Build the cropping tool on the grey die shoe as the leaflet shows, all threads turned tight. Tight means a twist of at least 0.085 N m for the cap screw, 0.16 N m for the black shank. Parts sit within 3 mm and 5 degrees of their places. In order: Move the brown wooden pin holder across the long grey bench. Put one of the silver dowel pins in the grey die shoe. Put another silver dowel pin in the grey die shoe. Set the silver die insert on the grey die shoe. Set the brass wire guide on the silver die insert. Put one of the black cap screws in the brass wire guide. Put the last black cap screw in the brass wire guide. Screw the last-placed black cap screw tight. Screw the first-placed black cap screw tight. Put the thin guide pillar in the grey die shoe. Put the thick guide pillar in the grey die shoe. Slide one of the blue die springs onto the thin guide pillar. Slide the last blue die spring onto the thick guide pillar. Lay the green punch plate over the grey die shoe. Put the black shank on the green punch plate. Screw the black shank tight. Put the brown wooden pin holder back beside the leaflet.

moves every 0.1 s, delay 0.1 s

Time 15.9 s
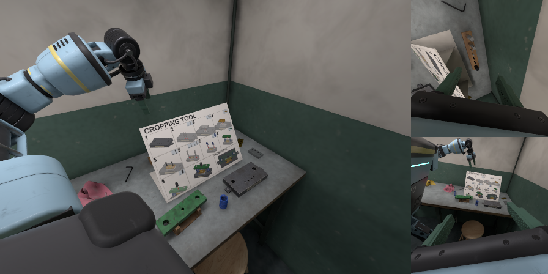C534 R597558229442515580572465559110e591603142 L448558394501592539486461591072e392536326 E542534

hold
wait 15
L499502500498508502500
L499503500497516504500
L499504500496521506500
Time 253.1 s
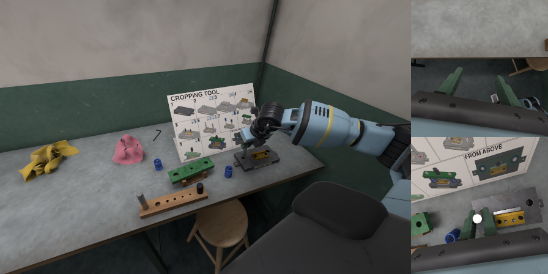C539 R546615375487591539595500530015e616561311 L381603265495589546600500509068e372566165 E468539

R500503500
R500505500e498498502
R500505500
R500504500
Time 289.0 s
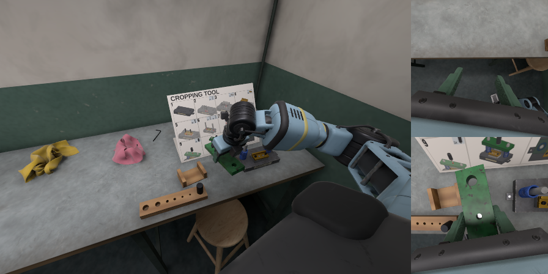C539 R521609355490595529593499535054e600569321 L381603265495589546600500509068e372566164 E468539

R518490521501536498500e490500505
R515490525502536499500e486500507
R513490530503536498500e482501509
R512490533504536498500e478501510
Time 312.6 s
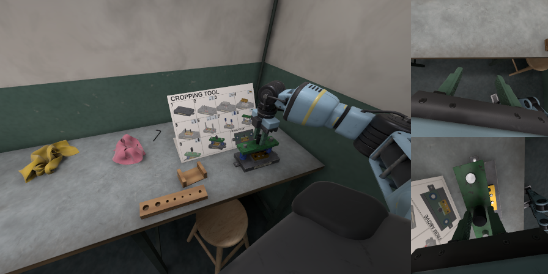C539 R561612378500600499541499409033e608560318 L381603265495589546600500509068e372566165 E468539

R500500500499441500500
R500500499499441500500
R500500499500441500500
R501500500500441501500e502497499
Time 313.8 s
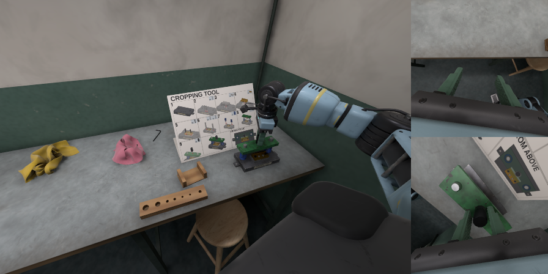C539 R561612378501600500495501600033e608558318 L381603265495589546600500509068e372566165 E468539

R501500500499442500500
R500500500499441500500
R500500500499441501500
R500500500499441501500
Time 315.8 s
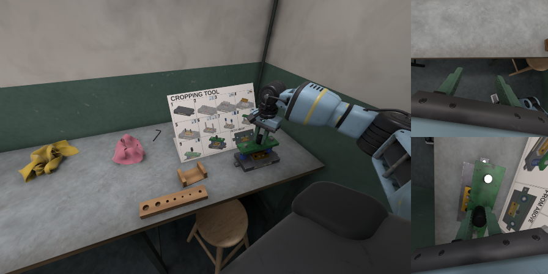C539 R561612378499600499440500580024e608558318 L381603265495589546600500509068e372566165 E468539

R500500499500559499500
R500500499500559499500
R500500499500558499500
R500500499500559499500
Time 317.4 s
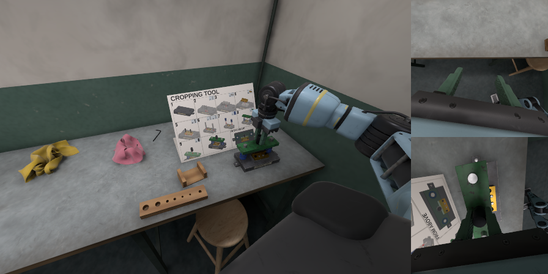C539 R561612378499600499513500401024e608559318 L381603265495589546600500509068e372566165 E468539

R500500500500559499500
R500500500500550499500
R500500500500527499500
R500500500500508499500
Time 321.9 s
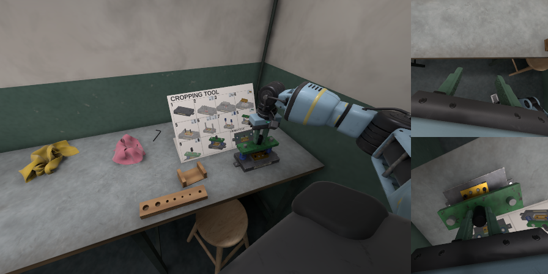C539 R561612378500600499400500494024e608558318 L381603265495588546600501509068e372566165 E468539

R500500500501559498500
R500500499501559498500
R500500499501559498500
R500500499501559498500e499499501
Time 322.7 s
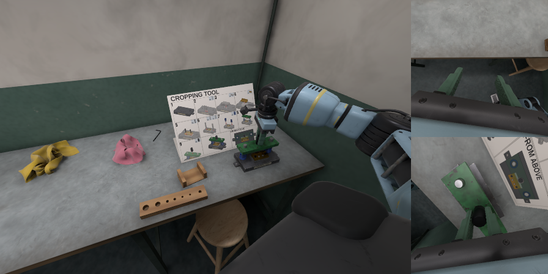C539 R561612378500600499514501599024e608559318 L381603265495589546600500509068e372566165 E468539

R499500500500559499500
R499500500501559499500e499499501
R499500500501560499500
R499500500500559498500
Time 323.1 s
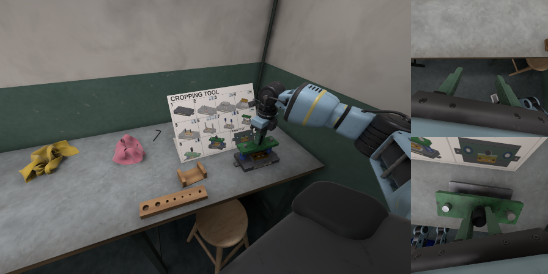C539 R561612378500600499585501553024e608559318 L381603265495589546600500509068e372566165 E468539

R499500500500559498500
R499500500501559498500
R499500500501559498500e499500501
R500500501501559498500
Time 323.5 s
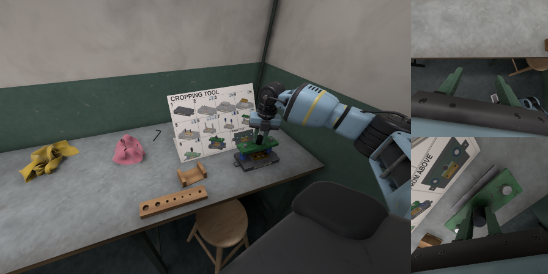C539 R561613378500600499590500457024e608559318 L381603265495589546600500509068e372566165 E468539

R500500501500559498500
R500500501500559499500
R500500500501559499500
R500500500501559499500e500497501
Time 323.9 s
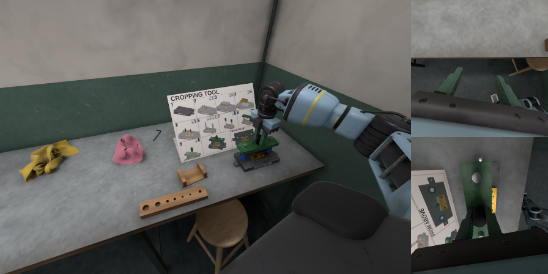C539 R561612378499600499534499406024e608560318 L381603265495589546600500509068e372566165 E468539

R500500500500559499500
R500500501500549499500
R500500500500527499500
hold
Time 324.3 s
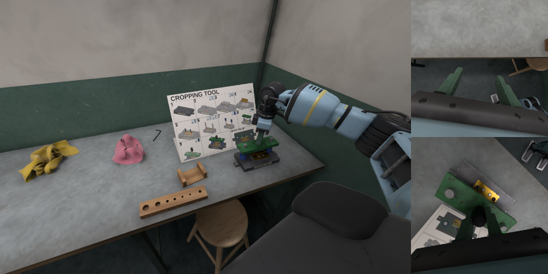C539 R561612378499600499454499411024e608559318 L381603265495589546600500509068e372566165 E468539

R500500500500501499500
hold
hold
R500500500500500499510
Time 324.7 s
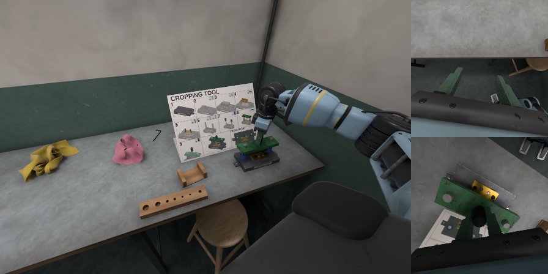C539 R561612378499600500447499415024e608560318 L381603265495589546600500509068e372566165 E468539

R500500500500500499509
hold
hold
R501500500500491500500
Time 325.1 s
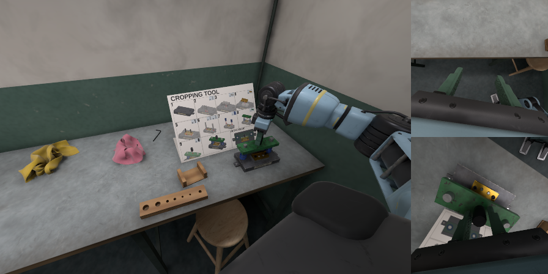C539 R561612378500600500447500415033e608560318 L381603265495589546600500509068e372566165 E468539

R500500500499468500500
R500500500499449500500
R499500500499443500500
R500500499499441500500
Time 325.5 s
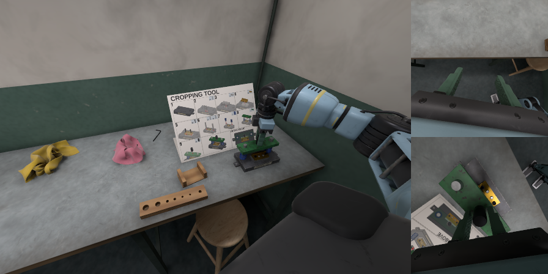C539 R561612378500600499508499400033e607560318 L381603265495589546600500509068e372566165 E468539

R500500499499441501500
R501500499500441501500
R501500500500441501500
R500500500499441500500
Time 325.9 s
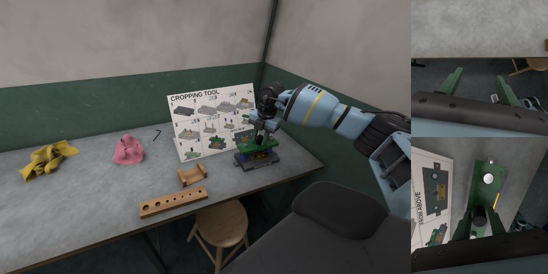C539 R561612378500600499576499435033e608560318 L381603265495589546600500509068e372566165 E468539

R500500500499441500500e499497501
R500500500499441500500
R501499500499441501500
R500500500499441501500
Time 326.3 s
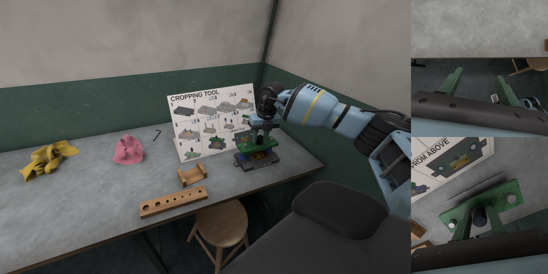C539 R561613378501600498596499529033e607559318 L381603265495589546600500509068e372566165 E468539

R500500500500441501500
R500500500500441501500
R501500500499441500500
R500500500499442500500
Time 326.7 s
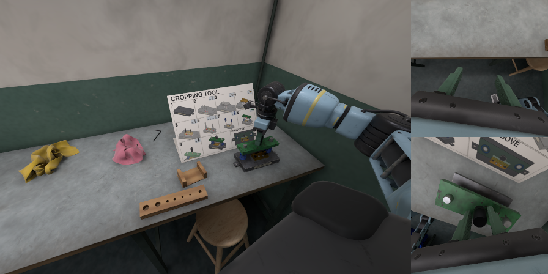C539 R561613378501600499548500588033e608559318 L381603265495589546600500509068e372566165 E468539

R500500501499441501500e501496500
R500500501499441501500
R500500500499441500500
R500500500499441500500
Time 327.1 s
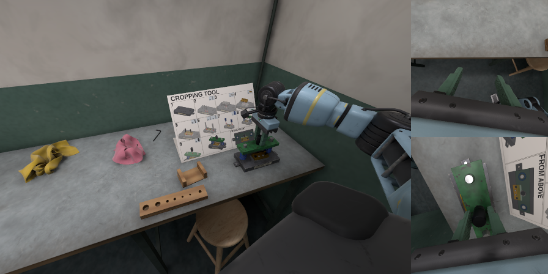C539 R561612378501600499463501593033e608558318 L381603265495589546600500509068e372566165 E468539

R500500500499441501500
R500500500499441501500
R500500500500441500500
R500500501500442500500
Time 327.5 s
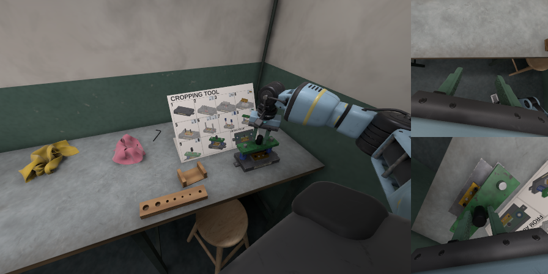C539 R561612378501600500402501519033e608558318 L381603265495589546600500509068e372566165 E468539

R500500501499441500500
R500500500499450500467
R500500500499473500500
R500500500
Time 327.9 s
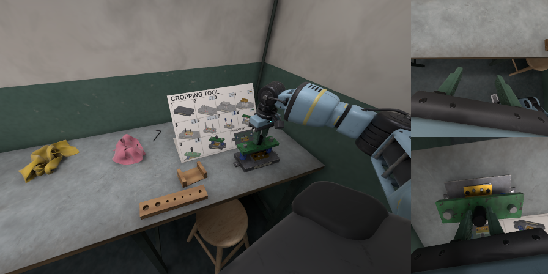C539 R561612378500600500411500455025e608558318 L381603265495589546600500509068e372566165 E468539

hold
R500500500500509500500e501496500
R500500500501530500500
R500500500501547499500
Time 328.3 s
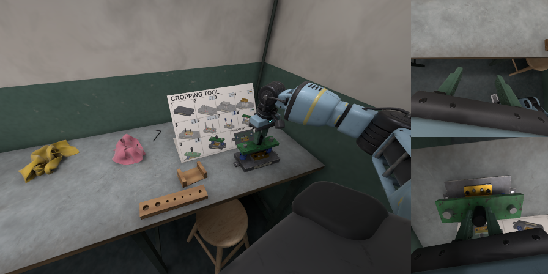C539 R561612378500600500407500463024e608557318 L381603265495589546600500509068e372565165 E468539

R500500500501553499500
R501500500501554499500
R501500500501555499500
R500500500501555498500
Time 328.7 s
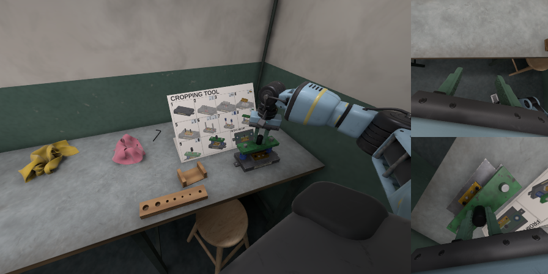C539 R561612378500600499408500540024e608558318 L381603265495589546600500509068e372566165 E468539

R500500499501554498500
R500500499501554498500
R500500499501555498500e499498501
R500500499500554499500
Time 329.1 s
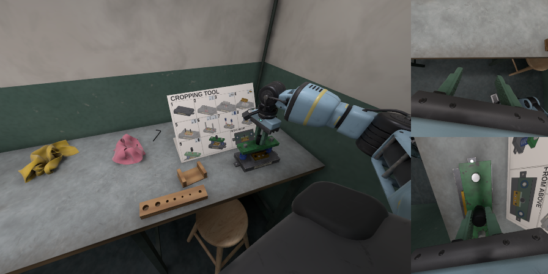C539 R562612378501600500477500597024e608558318 L381603265495589546600500509068e372566165 E468539

R499500499500554499500
R499500499500555499500
R499500499501555499500
R499500500501555499500
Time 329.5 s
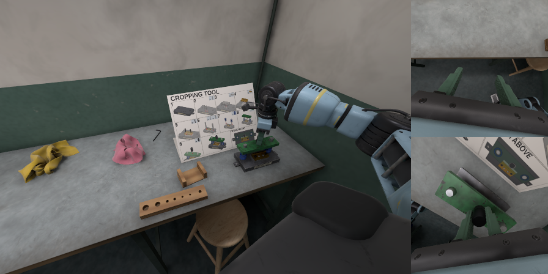C539 R561612378500600499547501588024e608558318 L381603265495589546600500509068e372566165 E468539

R499500500500554499500
R499500500501554499500
R499500500501554498500e499498501
R499500500501555498500
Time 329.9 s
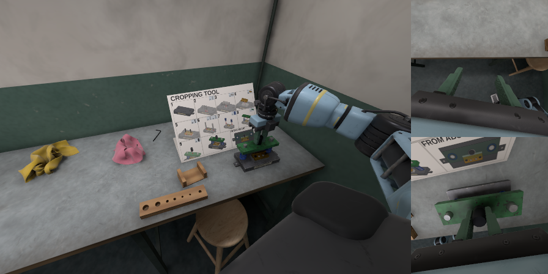C539 R561612378500600499596500526024e608559318 L381603265495589546600500509068e372566165 E468539

R499500500501555498500
R499500501501554498500
R499500501501554498500
R500500501501550498500
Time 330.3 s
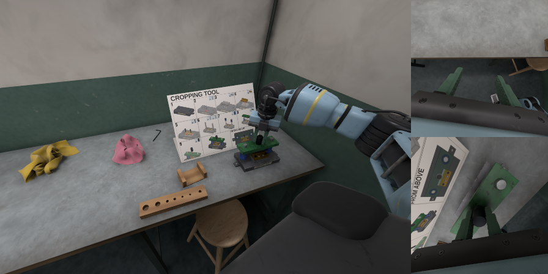C539 R561612378499600499579500439024e608559318 L381603265495589546600500509068e372566165 E468539

R500500500500538499500
R500500500500527499500
R500500500500523499500
R500500500500523499500
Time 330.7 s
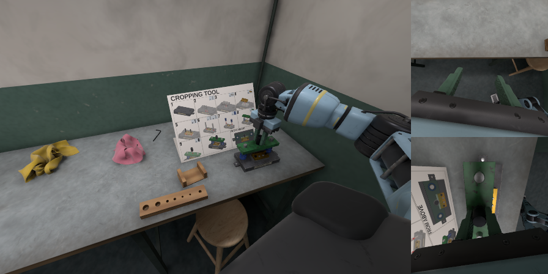C539 R561612378499600499546499411024e608560318 L381603265495589546600500509068e372566165 E468539

R500500500500523499500
R500500500500520499500
R500500500500511499500
R500500500500504499500
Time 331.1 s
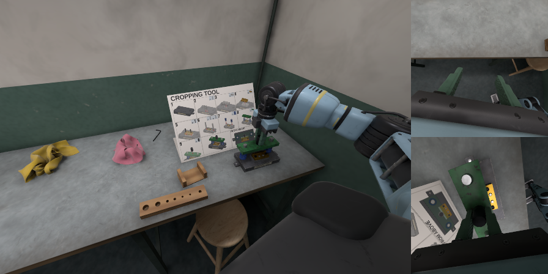C539 R561612378499600499518499402024e608560318 L381603265495589546600500509068e372566165 E468539

hold
hold
R500500501500501499518
hold
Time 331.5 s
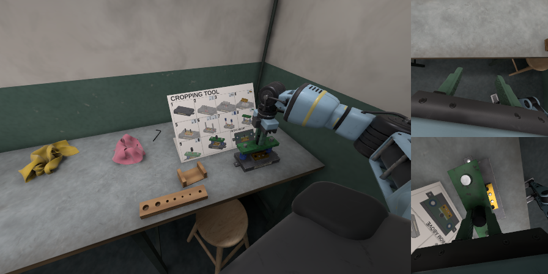C539 R561612378499600499517499401031e608560318 L381603265495589546600500509068e372566165 E468539

R500500500
hold
hold
hold
R500488500e501493500 L508502507500504500504
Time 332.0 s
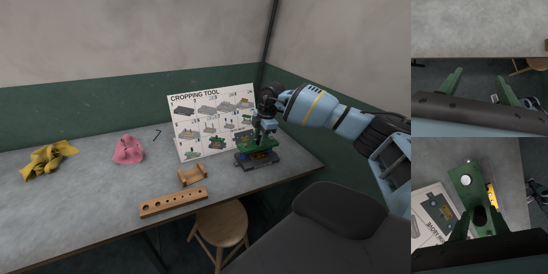C539 R561612378500600499516499401042e607560318 L381603265495589546600500509068e372566165 E468539

R500474499501498499500 L519505515500510500500
R497465492503491497500 L530508524501516500500
R493464482504483494500 L539510530501520500500
R490474473507475492500 L544511534501523500500
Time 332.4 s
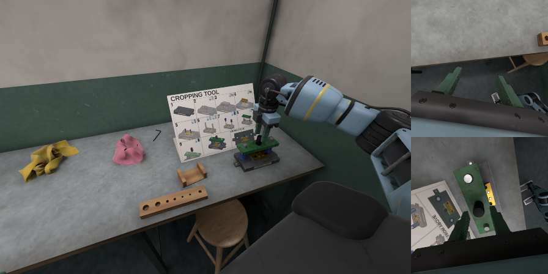C539 R560603377502600501522500402042e608557318 L389605271502588547600500495072e372572172 E468539

R487488467509469490500 L546511535501524500500
R485495464509466489500 L546512535501525499500
R485495466508467489500 L545511535501524499500
R485495466508467489500 L546512535501524500500
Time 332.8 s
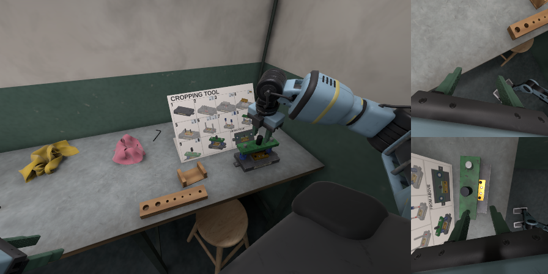C539 R554595362514597519567505426042e612554315 L411611288521588543590500456072e377586197 E468539

R486495468508469490500 L546512535501525500500
R489496474507476493500 L546512534501525500500
R492497483504484495500 L545511533501524500500
R495499491502491497500 L546511534501524500500
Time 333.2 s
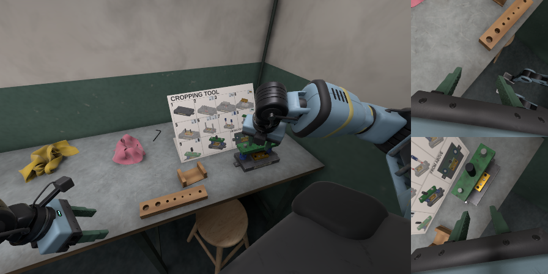C539 R548594349516592536591500459042e613554315 L431616303536587533567500426072e386591219 E468539

L544512533501523499500
L543513532501523499500
L538514528501521500500
L525516519501514500500
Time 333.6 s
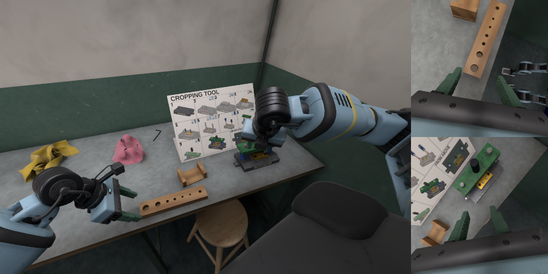C539 R547593348516591538593499464042e613554315 L448621315545587521541500409072e396591234 E468539

L511518509501506500500
L503512503
L501504500500500500500
hold
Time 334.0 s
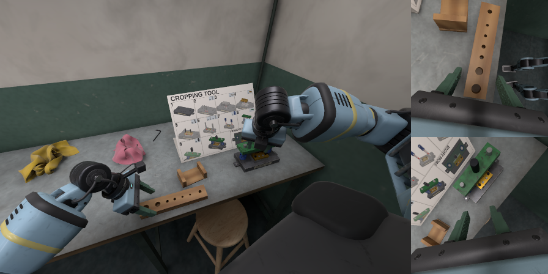C539 R547593348516591537593499463042e613554315 L456628320547587515529501404072e403591241 E468539

L499500500
hold
hold
hold
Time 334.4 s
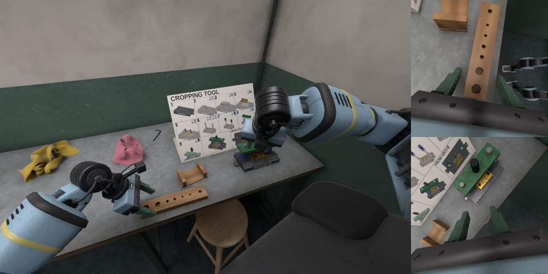C539 R547593348516591537593499463042e613554315 L455628320547587515529501404072e403591241 E468539

L499500500
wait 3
L498506499500499500500
L496512498500498500500
L497515499
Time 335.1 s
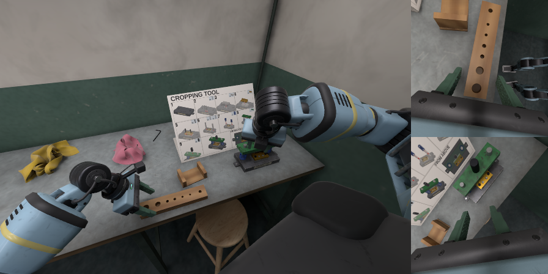C539 R547593348516591537593499463042e613554315 L455628320547587515529501404072e403591240 E468539

L499514500
L500510500
L500506500
L500503500
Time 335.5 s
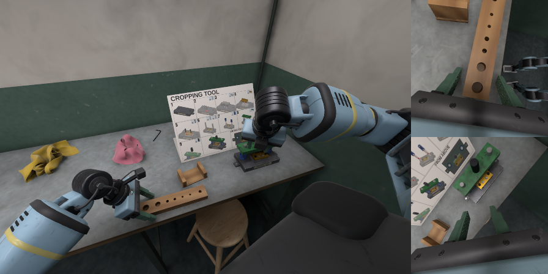C539 R547593348516591537593499463042e613554315 L454634320547587516531501405072e403594239 E468539

hold
hold
L500500500500500500460
L500500500500500500460
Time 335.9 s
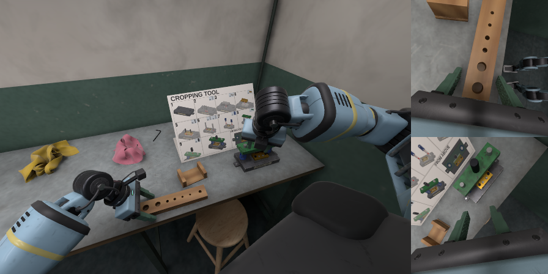C539 R547593348516591537593499463042e613554315 L454635320547587516531501405071e404594239 E468539

L500500500500500500460
L500500500500500500460
L500500500500500500490
L500500500500500500490
L500500500500500500490
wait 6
L501500500
hold
hold
L500490500
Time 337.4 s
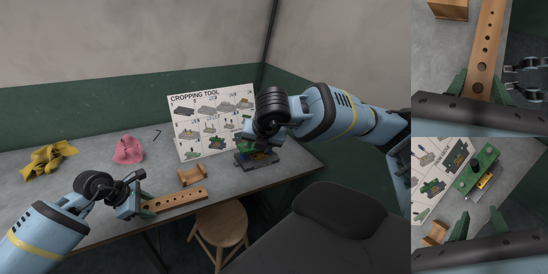C539 R547593348516591537593499463042e613554315 L454635320547587516531501405050e404594239 E468539

L499478499500499500500
L493468498501498500500
L486464494500496499500
L474462489500492499500
